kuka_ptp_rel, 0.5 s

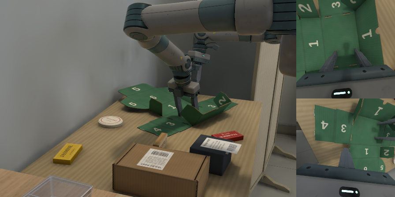R joints 63 40 -70 77 -93 85 -145, 649 -260 77, -13 27 -95, 5 96 27, 0. L joints 84 16 -121 98 -100 40 -4, 535 -42 18, 0 -33 -94, -100 0 0, 70. Torso joints 766. Base. Camera -303 1221 573, 61 -73 -31, -76 -65 3

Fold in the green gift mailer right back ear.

R: PTP_REL {A1 0.09, A2 -7.26, A3 -2.80, A4 -3.10, A5 -2.71, A6 0.56, A7 4.63}
R: GRIP(0.4)
L: PTP_REL {A1 0.01, A2 -0.09, A3 -0.02, A4 0.06, A5 -0.16, A6 0.05, A7 0.24}
L: GRIP(70.3)
SET_base({forward -0.1, left 0.1, turn_left 0.08})
